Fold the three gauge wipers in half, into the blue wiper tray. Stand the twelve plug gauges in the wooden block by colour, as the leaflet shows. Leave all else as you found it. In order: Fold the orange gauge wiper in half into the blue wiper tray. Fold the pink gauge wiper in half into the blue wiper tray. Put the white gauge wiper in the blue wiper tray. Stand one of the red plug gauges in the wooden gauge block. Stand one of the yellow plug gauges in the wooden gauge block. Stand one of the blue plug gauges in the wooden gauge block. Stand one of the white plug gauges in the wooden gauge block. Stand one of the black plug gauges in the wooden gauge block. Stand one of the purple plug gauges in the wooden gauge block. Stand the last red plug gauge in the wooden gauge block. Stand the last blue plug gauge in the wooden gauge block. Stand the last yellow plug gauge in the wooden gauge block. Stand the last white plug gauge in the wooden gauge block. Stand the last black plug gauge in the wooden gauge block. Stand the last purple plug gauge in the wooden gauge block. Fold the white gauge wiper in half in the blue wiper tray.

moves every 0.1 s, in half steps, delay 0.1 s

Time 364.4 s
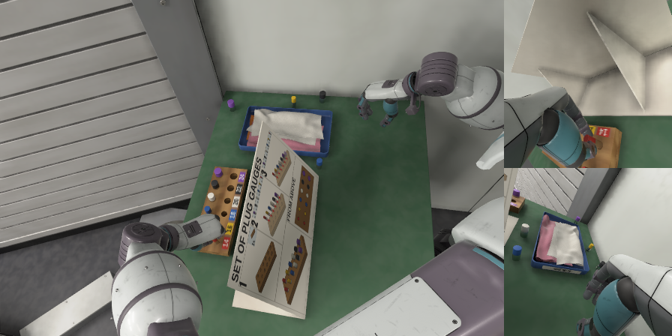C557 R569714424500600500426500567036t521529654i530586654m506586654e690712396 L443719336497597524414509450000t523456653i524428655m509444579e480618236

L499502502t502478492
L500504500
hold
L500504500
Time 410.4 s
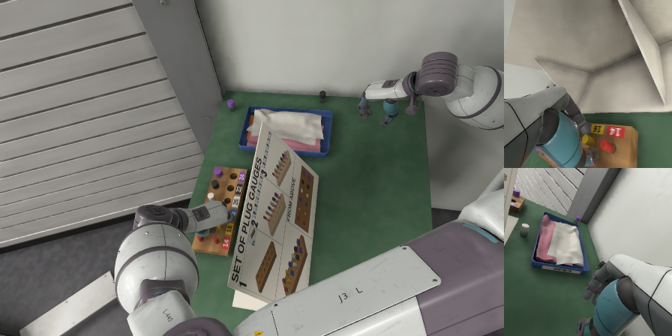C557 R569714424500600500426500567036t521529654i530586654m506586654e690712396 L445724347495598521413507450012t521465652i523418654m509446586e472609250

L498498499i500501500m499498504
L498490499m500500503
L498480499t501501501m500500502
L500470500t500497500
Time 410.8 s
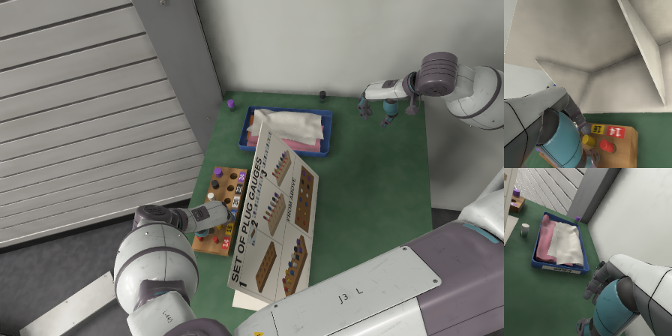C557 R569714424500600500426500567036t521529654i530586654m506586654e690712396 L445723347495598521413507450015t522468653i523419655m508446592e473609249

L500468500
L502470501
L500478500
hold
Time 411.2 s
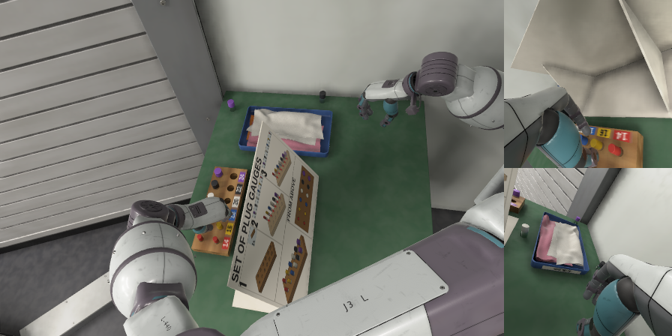C557 R569714424500600500426500567036t521529654i530586654m506586654e690712396 L445716347495598521413506450013t522466653i523419655m508446593e474607246

hold
hold
L502498517497500500500t499502500i499497500
L505494535494502501500e485492534
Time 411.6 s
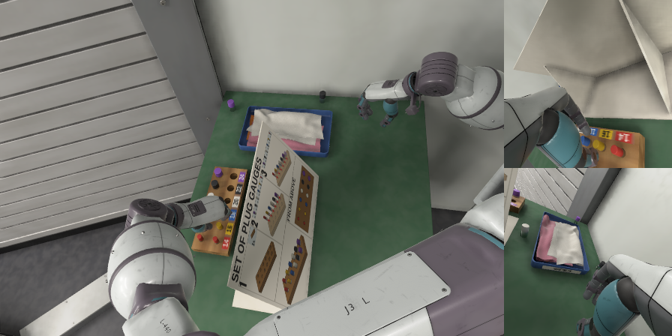C557 R569714424500600500426500567036t521529654i530586654m506586655e690712396 L445715347495598521414507450013t522466653i523419655m508446593e473607246

L509488559492504501500e479488552
L510486572490506500500t500501500e476490568
L514486582487508500500e474492584
L513486587487510500500e475492593
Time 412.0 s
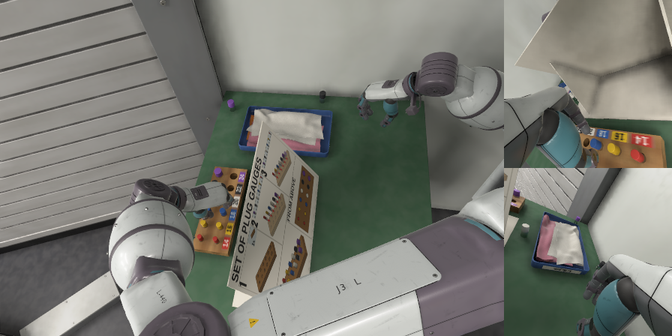C557 R569714424501600500426500567036t521529654i530586654m506586654e690712396 L447714357496599516412504452016t521468653i523416655m508446593e470605255

L517492588487512500500e477496599
L516490589488514498500e482498603
L517488591490514497500e486498607
L519494589490516497500e491502611
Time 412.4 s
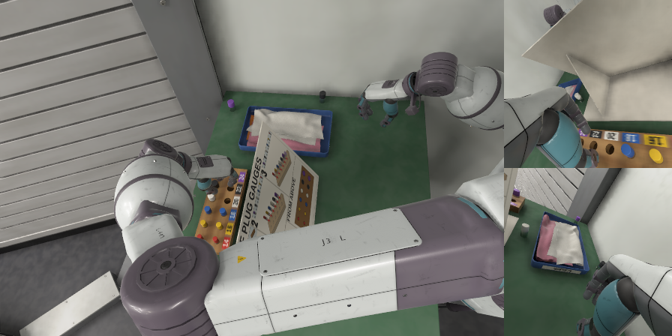C557 R568714424500600501426500567036t521529654i530586654m506586655e690712396 L450711377498600507408501461016t521468653i523416655m508446593e465604281

L519498589491520498500e496506614
L517496591491524498500e502508619
L519498589491526498500e508510621
L520498590490526500500e516512625
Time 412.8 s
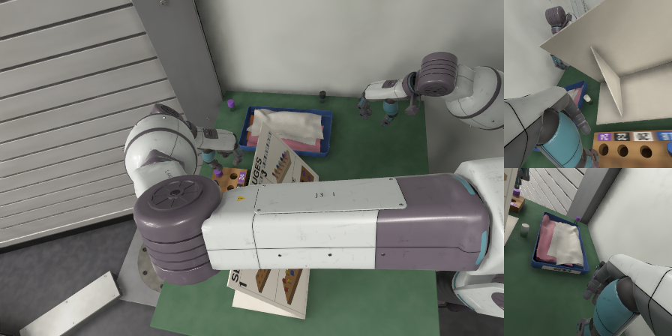C557 R569714424501600500426500567036t521529654i530586654m506586654e689712396 L454710395501600500403501475016t521468653i523416655m508446593e465606306

L520498590492526501500e524514627
L525496587492526501500e531516622
L544500571490522500500e529524589
L565506550490514500500e518522555
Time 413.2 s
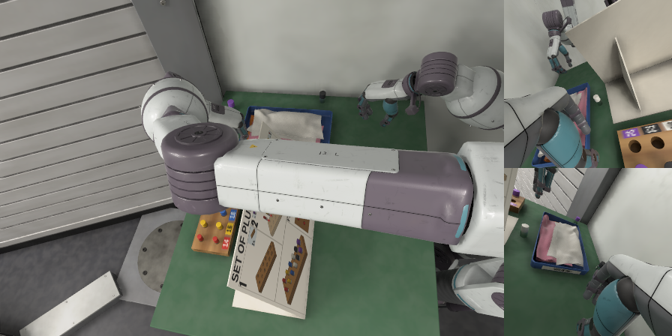C557 R568714424500600501426500567036t521529654i530586654m506586655e689712396 L458709411501600495400500491016t521468653i523416655m508446593e469608325

L578508527492508501500e507508523
L582500512496504502500e501492506
L588504499497502500500e498490493
L587508490498502499500e494492485
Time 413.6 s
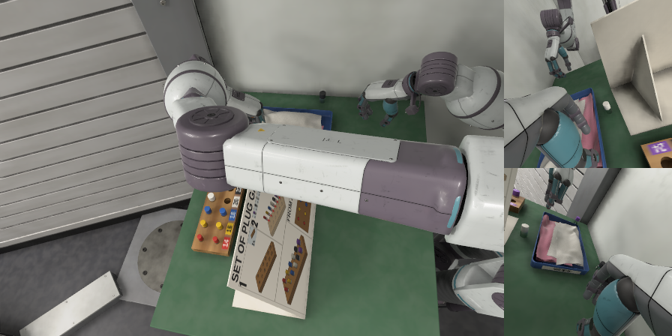C557 R568714424500600500426500567036t521529654i530586654m506586654e689712396 L475710418500599488400500499016t521468653i523416655m508446593e471609332

L584516478e490496474
L576518466e489496466
L563518456e488498460
L547518453e490500461
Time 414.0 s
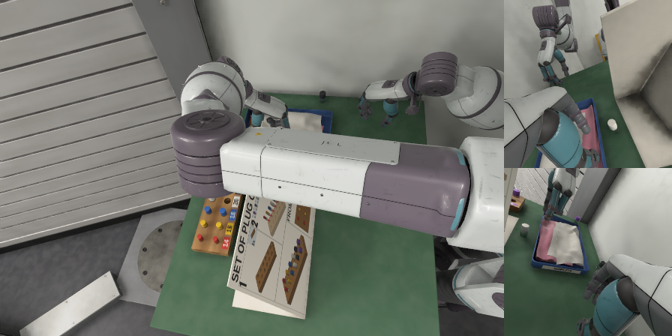C557 R569714424500600500426500567036t521529654i530586654m506586654e690712396 L492713414499599488400499500016t521468653i523416655m508446593e469608326

L534520458
L521512471
L510506485
hold
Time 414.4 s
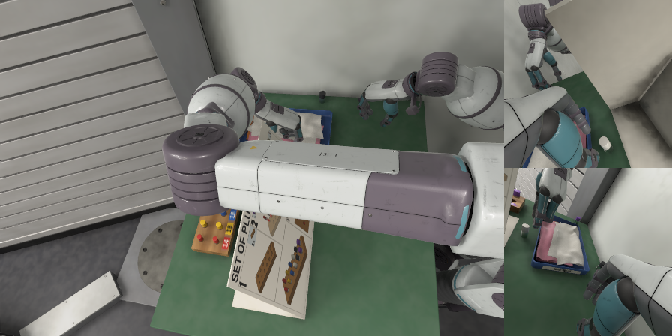C557 R569714424500600500426500567036t521529654i530586654m506586654e690712396 L498716407500599488400500500016t521468653i523416655m508446593e468608321

hold
hold
hold
L499504494
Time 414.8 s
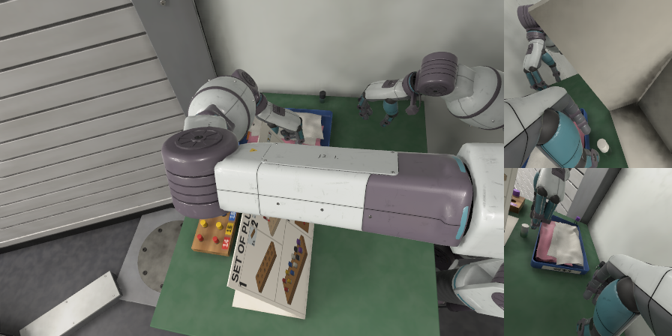C557 R569714424500600500426500567036t521529654i530586654m506586654e690712396 L499717406500599488400500500016t521468653i523416655m508446593e468609321

L499506492
L499508492
L498506493
L498508493
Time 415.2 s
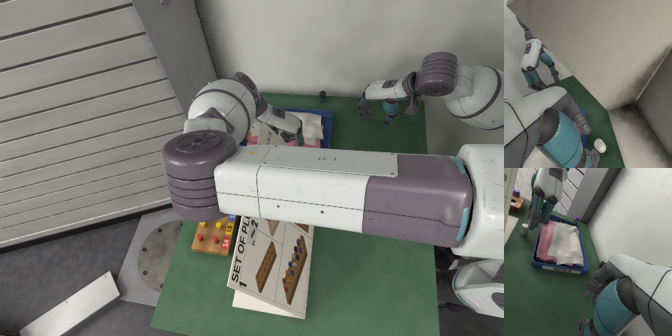C557 R569714424500600500426500567036t521529654i530586654m506586654e690712396 L499718404500599488400500500016t521468653i523416655m508446593e467610319

L501508493
L501508493
L499508494
L498510496
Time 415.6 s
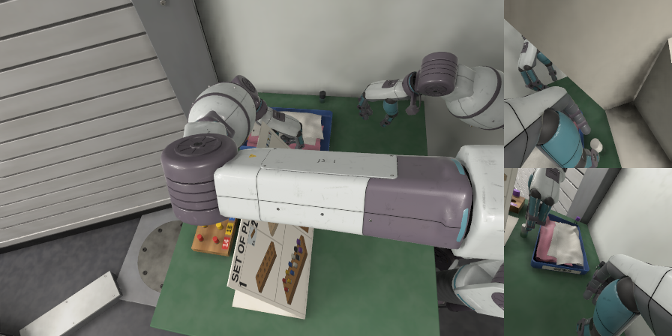C557 R569714424500600500426500567036t521529654i530586654m506586654e690712396 L498720403500599488400500500016t521468653i523416655m508446593e467610318

L500512497
L500510497
L500510497
L498510499e501498506
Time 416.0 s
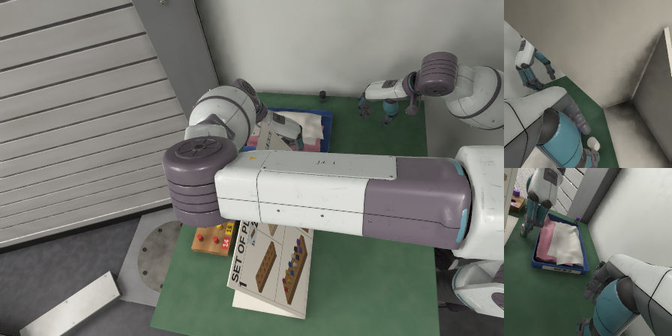C557 R569714424500600500426500567036t521529654i530586654m506586654e690712396 L498722402500599488400500500016t521468653i523416655m508446593e467612318

L500512500
L500510500
L501510498
L500510500
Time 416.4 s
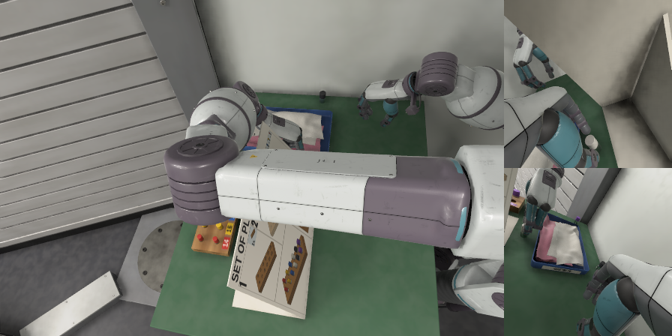C557 R569714424500600500426500567036t521529654i530586654m506586654e690712396 L498724402500599488400500500016t521468653i523416655m508446593e467612319

L500508500
hold
hold
hold
hold
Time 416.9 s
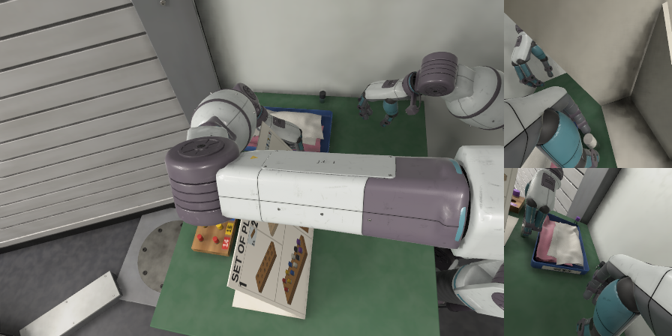C557 R569714424500600500426500567036t521529654i530586654m506586655e690712396 L498725402500599488400500500016t521468653i523416655m508446593e468613319

Lt500498500i500502500
Lt500494500i501505500
hold
Lt500495500i501505500
Lt500496500i500505500
Lt500496500
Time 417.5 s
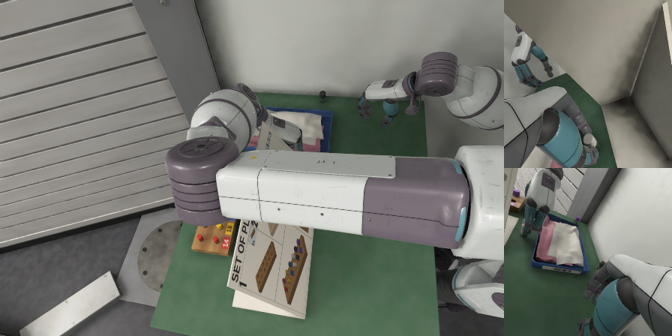C557 R569714424500600500426500567036t521529654i530586654m506586654e690712396 L498725402500599488400500500008t521462653i524421655m508446593e468613319

Lt500495500i500505500
Lt500493498i501508498m500500499
Lt502484495i503516495m500501496
Lt502477491i504522491
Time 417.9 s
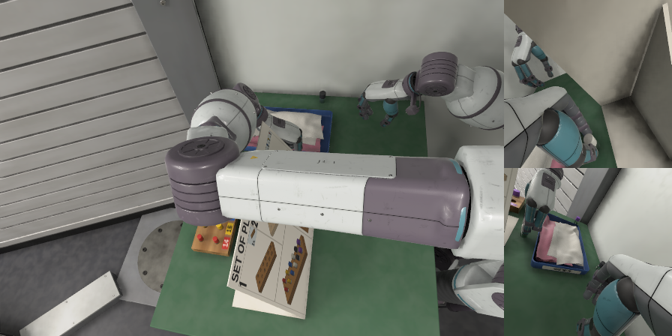C557 R569714424500600500426500567036t521529654i530586654m506586654e690712396 L498725402500599488400500500004t521460654i524424655m508446592e468613319

Lm500500496
Lt503476492i504523491m500500496
Lm500500496
Lm500500496
